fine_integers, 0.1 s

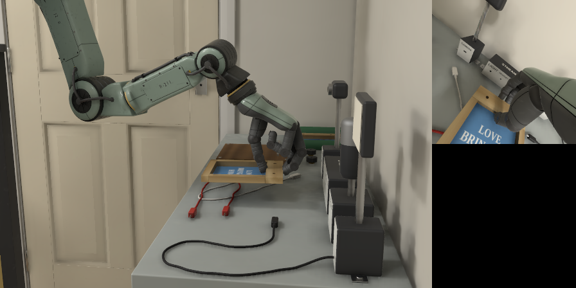R 378 -487 75, 0 0 -100, 72 -70 1, 30, tips 19 31 148, 30 79 150, 8 79 149, -14 52 68. Base. Camera -398 -1311 373, 58 78 -22, 80 -60 -1
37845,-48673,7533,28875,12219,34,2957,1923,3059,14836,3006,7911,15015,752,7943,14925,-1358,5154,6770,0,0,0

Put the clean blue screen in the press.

41277,-44759,7520,28924,12239,144,1464,2348,6746,13525,2782,5932,14393,693,6282,14276,-1355,5115,6791,4,0,-1
